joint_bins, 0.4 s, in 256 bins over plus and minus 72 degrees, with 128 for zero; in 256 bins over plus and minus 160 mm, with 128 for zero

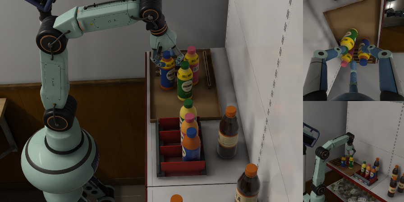R joints 4 -3 77 9 87 -141, 431 10 212, 24 13 -96, -73 67 -9, 46, tips 0 -31 146, 27 15 146, -27 15 146. Torso joints 304. Base. Camera 393 -1190 1199, -3 71 -70, 100 -2 -6

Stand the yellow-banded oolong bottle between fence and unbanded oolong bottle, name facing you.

109 126 133 125 124 118 83 128 128 128 128 128 128 128 128 128 128 128 128 128
